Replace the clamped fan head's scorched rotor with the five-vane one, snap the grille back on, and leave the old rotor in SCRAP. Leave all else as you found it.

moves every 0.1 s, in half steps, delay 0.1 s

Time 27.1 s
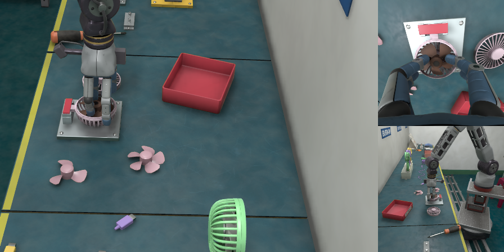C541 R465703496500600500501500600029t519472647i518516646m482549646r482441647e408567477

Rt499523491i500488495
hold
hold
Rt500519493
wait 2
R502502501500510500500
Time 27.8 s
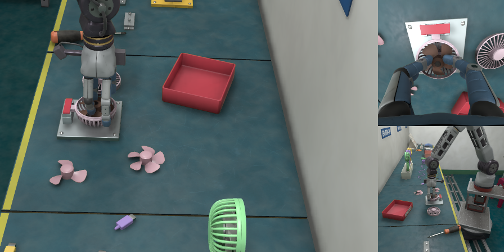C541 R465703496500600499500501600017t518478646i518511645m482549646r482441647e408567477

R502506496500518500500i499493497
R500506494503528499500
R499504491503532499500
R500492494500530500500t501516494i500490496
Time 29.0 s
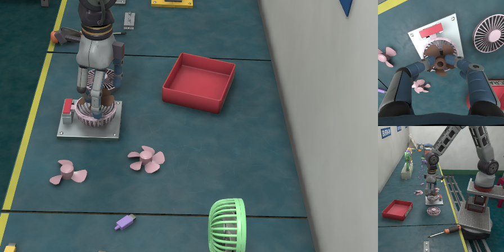C541 R465695494500600500527500596017t517482645i518515645m482549646r482441647e403564475

hold
hold
R512500507500498500500
R525498517500496500500
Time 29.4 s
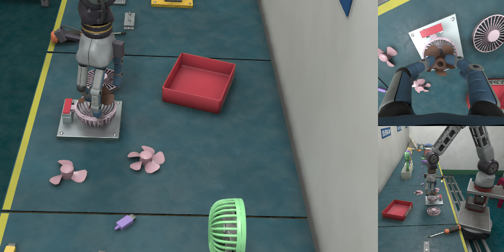C541 R465695494500600500527500596017t517482645i518515645m482549646r482441647e403564475

R542496529500492500500
R556494537500488500500
R570498545500486500500
R579498550500484500500
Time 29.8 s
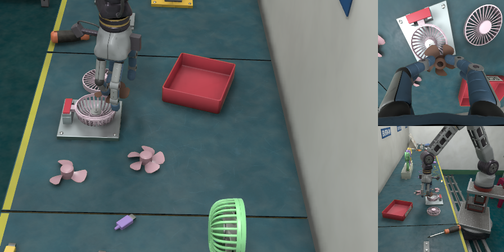C541 R475694500500600500521500598017t517482645i518515645m482549646r482441647e407567477

R583498554500484500500
R585500555500482500500
R585502555501482498500
R585506555501484498500
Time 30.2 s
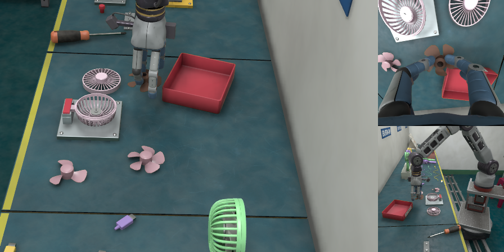C541 R492694511499600499509501600017t517482645i518515645m482549646r482441647e418576483

R585506555501484498500
R582510554500484500500
R573508548501486498500
R565510542501488498500
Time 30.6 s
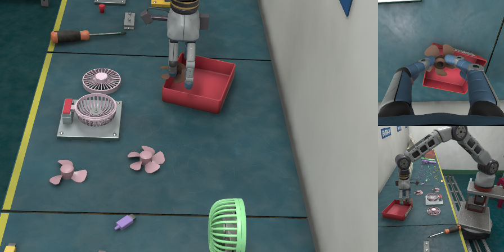C541 R509695522499600499497501600017t517482645i518515645m482549646r482441647e429590490

R548506531501490498500
R533508520500492500500
R518502510
R508502506
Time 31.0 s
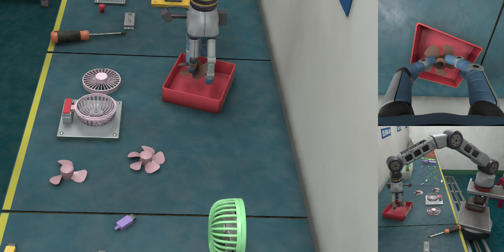C541 R518696528500600499491501600017t517482645i518515645m482549646r482441647e435602494

hold
hold
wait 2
R501510498
R501522498
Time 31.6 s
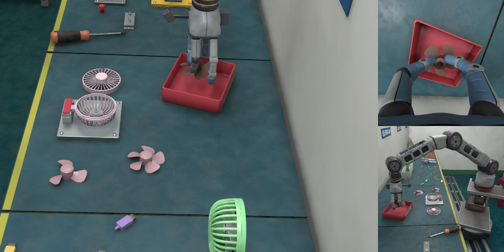C541 R519696528500600500491500600017t517482645i518515645m482549646r482441647e436604494

R501536498
R500542500
R500544500
R500538500
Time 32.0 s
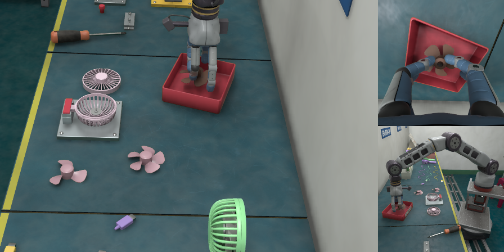C541 R519703528500600499491500600017t517482645i518515645m482549646r482441647e437606495

R500528500
R500518500
R500510500
hold
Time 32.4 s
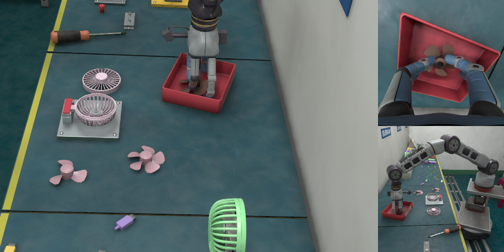C541 R519709528500600500491500600017t517482645i518515645m482549646r482441647e438609495

hold
Rt500491500i500506500r500508500
Rt500484501i500506499
Rt500483501
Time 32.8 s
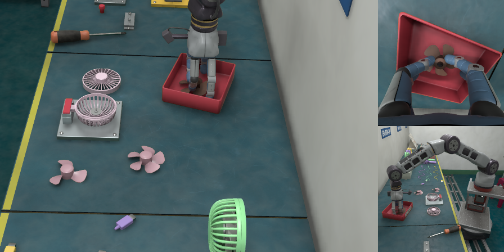C541 R519709528500600500491500600018t517481645i518515645m482549646r482443647e439609495

Rt500481501i500507500r500504500
Rt500480500i500508501
Rt500480499i500506501
Rt500489499i500503501
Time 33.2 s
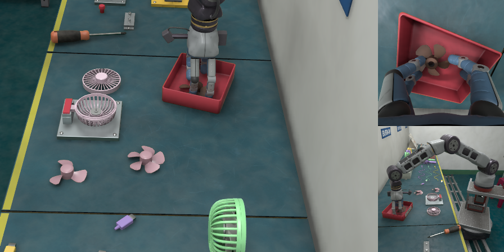C541 R519709528500600499491501600049t517459646i518523645m482549646r482450647e439609495

Rt501502500
Rt501508501i500500501
Rt501508501
Rt501505501
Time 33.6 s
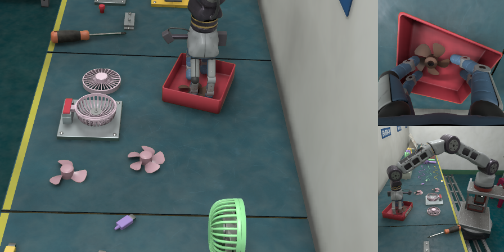C541 R519709528500600500491500600058t518452646i518526646m482549646r482450647e439609495

hold
R500498500
R500484500
R501468498
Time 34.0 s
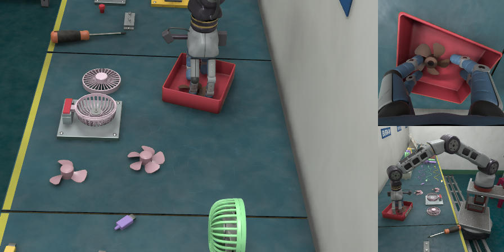C541 R519709528500600500491500600053t518457647i518526646m482549646r482450647e439609495

R499452493
R494446482500498500500
R484448461500496500500
R474458437500492500500
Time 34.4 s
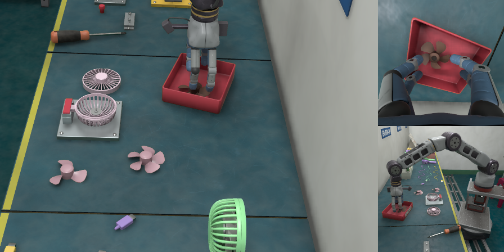C541 R518701526500600500490500600053t519457647i518526646m482549646r482450647e436604494

R466472414500488500500
R461486401500486500500
R457494395500486500500
R458498393499486502500
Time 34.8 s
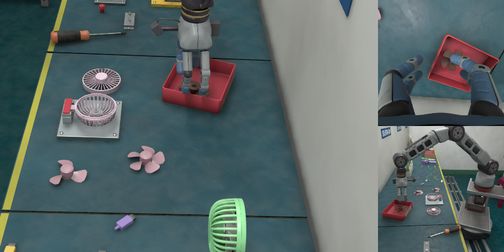C541 R512695510501600500483500599053t519457647i518526646m482549646r482450647e431591484

R458498393499486502500
R458502393500486500500
R458504393500484500500
R461510397499484502500
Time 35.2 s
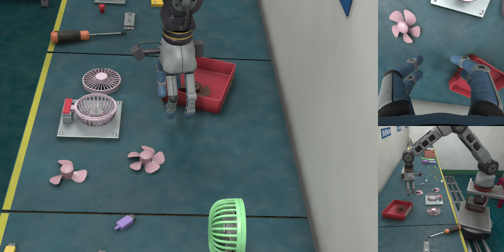C541 R503694488500600500473500596053t519457647i518526646m482549646r482450647e425581473

R464520409499488502500
R470530427498492499500
R481534451498496499500
R489530474
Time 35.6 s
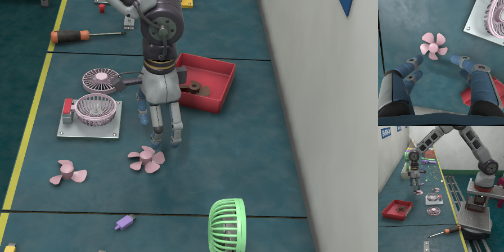C541 R496698470500600500465500594053t519457647i518526646m482549646r482450647e422576464

R496520490
R497510497
hold
hold
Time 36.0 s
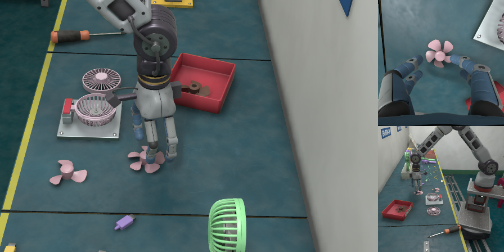C541 R494703466500600500464500593053t519457647i518526646m482549646r482450647e423577462

hold
Rt500514500
hold
Rt500514500
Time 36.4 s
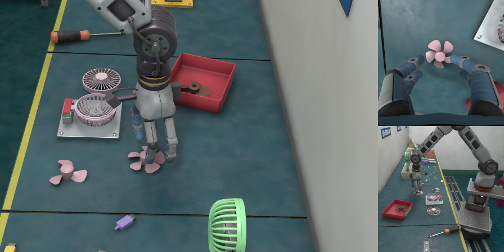C541 R494703466500600500464500593046t519464647i518526646m482549646r482450647e423578462

hold
hold
hold
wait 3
R501508498
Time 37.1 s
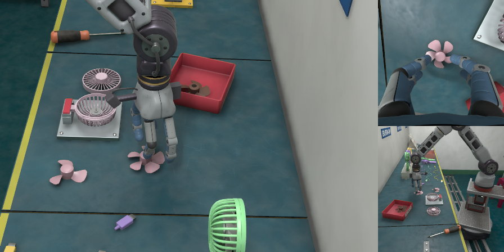C541 R494703466500600500464500593036t519474647i518526646m482549646r482450647e423578462

R501518498
R501526498500498500500
R500526500
R500522500
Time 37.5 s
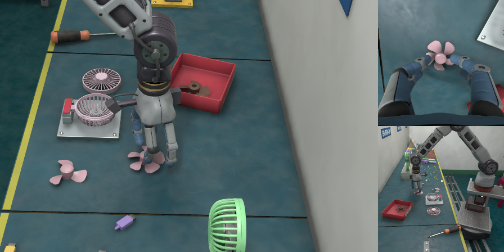C541 R494707466500600500463500593036t519474647i518526646m482549646r482450647e425579462

R500518500
hold
R500504500
hold
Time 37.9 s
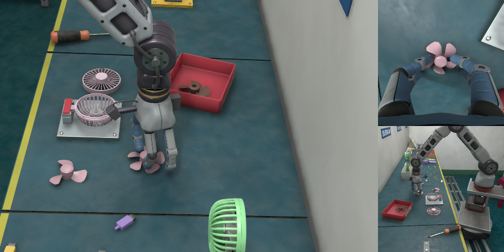C541 R494710466500600500463500593036t519474647i518526646m482549646r482450647e427581462

hold
Rt500508500i500496501
Ri500491498
Ri500491498
Ri500490498
Ri500492498
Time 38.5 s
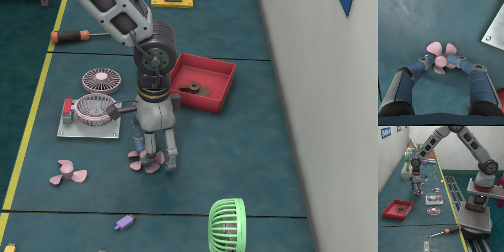C541 R494710466500600500463500593022t519481647i518519645m482549646r482450647e427581462

Rt500502499i500491497
Rt500504498i500491497
Rt500506497
Rt500508497
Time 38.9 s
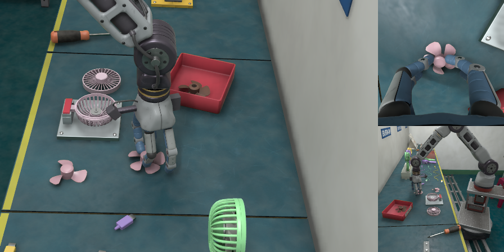C541 R494710466500600500463500593019t519480647i518515645m482549646r482450647e426581462

Rt499509497
Rt499510497
hold
hold
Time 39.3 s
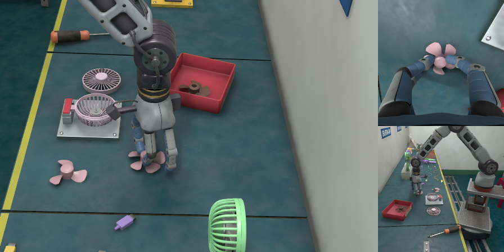C541 R494710466500600500463500593018t518482646i518516645m482549646r482450647e426581462

R500494500
R500484500
R500474500
R500470500
